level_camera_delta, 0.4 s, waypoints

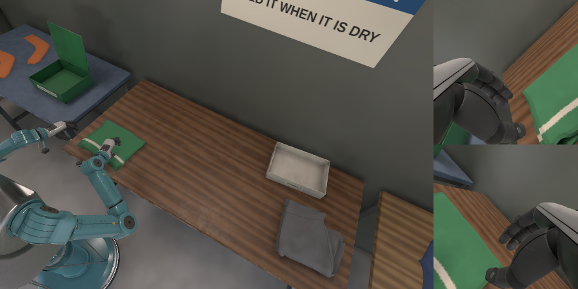R -424 1043 672, 7 91 42, 16 -42 89, 40, tips 15 19 124, 21 74 125, 4 75 125. L -664 1049 759, 23 91 36, -48 42 -77, 40, tips 15 -19 124, 21 -75 126, 4 -74 126. Base. Camera 1166, 8 81 57, 100 -10 0

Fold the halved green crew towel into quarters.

R500500500500500500500t500500500i500500500 L501500501500500500501t500499500i500501500m500500500 B573429617
